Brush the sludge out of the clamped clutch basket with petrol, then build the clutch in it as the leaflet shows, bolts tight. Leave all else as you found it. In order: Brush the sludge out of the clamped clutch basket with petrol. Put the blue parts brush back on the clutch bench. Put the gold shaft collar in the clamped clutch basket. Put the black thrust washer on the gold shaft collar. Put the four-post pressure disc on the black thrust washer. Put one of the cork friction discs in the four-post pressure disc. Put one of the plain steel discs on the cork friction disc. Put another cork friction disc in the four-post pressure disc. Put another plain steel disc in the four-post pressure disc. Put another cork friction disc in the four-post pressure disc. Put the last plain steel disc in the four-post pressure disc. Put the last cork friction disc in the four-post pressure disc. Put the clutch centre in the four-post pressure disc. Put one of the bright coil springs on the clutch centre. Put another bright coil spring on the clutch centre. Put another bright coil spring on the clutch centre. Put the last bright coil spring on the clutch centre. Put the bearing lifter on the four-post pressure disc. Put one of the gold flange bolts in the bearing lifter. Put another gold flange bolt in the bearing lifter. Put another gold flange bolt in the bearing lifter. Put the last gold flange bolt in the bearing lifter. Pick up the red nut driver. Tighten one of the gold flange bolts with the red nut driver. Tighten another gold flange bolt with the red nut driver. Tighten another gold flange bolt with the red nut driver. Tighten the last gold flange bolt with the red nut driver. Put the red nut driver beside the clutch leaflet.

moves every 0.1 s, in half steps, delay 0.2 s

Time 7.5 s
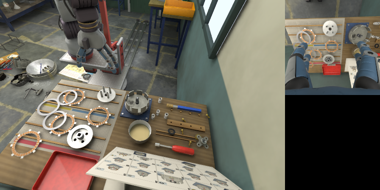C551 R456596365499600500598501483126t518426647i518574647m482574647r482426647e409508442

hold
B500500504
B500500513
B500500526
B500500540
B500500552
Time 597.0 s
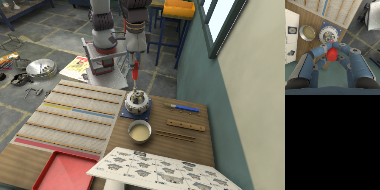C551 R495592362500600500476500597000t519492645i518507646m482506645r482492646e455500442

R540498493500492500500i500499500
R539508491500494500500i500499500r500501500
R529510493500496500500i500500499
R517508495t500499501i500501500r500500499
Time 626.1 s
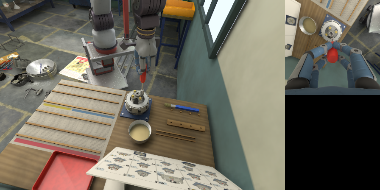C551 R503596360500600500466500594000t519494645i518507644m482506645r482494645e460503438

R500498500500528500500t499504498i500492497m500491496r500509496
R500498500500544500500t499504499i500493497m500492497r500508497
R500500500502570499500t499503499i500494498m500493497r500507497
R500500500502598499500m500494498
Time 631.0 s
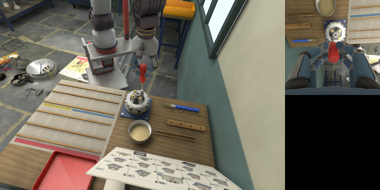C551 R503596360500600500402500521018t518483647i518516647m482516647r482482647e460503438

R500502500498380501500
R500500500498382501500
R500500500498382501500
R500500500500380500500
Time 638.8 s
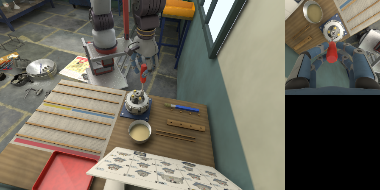C551 R503597360500600500420500560018t518483647i518517647m482517646r482483647e460503437

R500500500500384500500
R500498500500384500500
R500500500498384501500
R500500500498384501500
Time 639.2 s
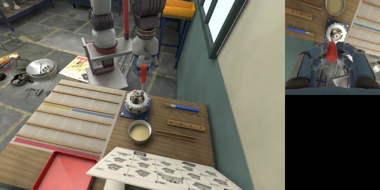C551 R503597360500600500400500491018t518483647i518517647m482517646r482483647e460503437

R500498500498384501500
R500498500500384500500
R500500500500384500500
R500502500498384501500
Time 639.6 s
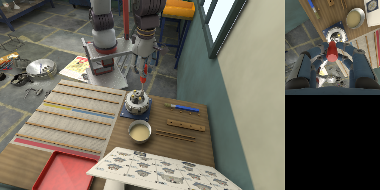C551 R503597360500600500452500412018t518483647i518517647m482517646r482483647e460503438

R498500501499386498500
R500498500501386498500
R499500496507392490500
R499500496520400482500
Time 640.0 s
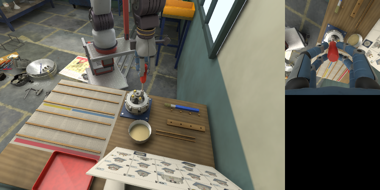C551 R503596360501600500535500406018t518483647i518517647m482517646r482483647e460503438

R498502494530402481500
R501502496535396485500
R501502498531412491500
R502502499517454495500
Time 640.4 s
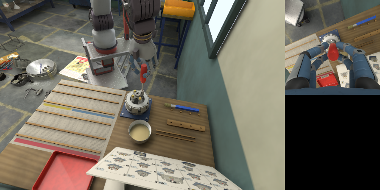C551 R503596360507599513586500449018t518483647i518517647m482517646r482483647e460506430

hold
hold
hold
Ri500499500r500501500
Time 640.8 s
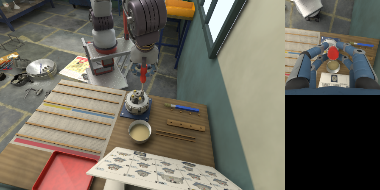C551 R503596360502595533600499497018t518483647i518517647m482517646r482483647e464512422

Rt500504500i500496500m500496500r500504500
Rt500505500i500495500r500505500
Rt500505500i500495500m500495500r500505500
Rt500505500i500495500m500495500r500505500
Rt500505500i500495500m500495500r500505500
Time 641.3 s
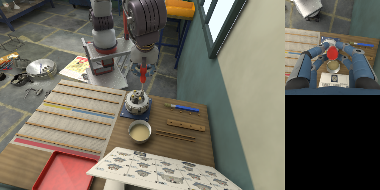C551 R503596360502595532600499496015t518485647i518515647m482516646r482484647e464512422

Rt500501500i500495500m500501500r500501500
Rt500508496i500488494m500488494r500513494
Rt500520489i500471483m500470483r500530483
Rt500530480i500459468m500458469r500543468
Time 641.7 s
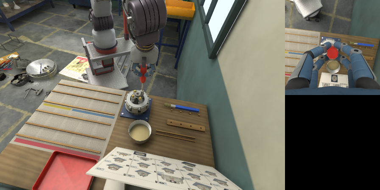C551 R503596360502595532600499496005t518490647i518511647m482512647r482489647e464512422

Rt500529480i500459467m500456467r500544466
Ri500461468
Rt498526482i500461469
hold
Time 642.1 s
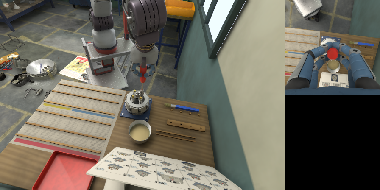C551 R503597360502595531600499496000t520495644i518507645m482511646r482490646e464512422

hold
hold
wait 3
R499498502504508501500
R499498502504520501500
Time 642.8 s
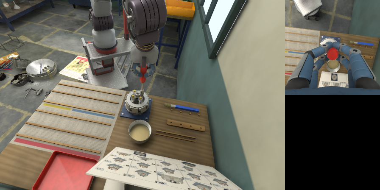C551 R503597360502595530600499496000t520496644i518506645m482511646r482490646e464512422

R497498505506546500500
R497498505506576498500
R495498504506594498500
R497498505506600498500
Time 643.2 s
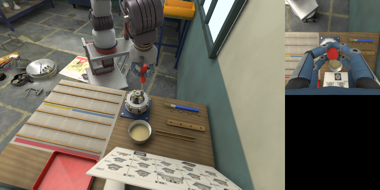C551 R504596359505595530599499486000t520496644i518506645m482511646r482490646e462511423

R498498507507602496500
R500496508507600496500
R502496506507600496500
R504496505505600494500
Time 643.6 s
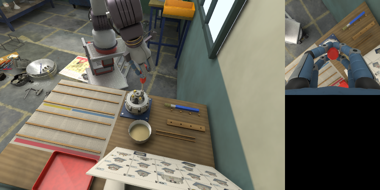C551 R503597359525595517561498421000t520496644i518506645m482510646r482491646e456505431

R504496505504574493500
R503496503504536491500
Rr500541468
hold
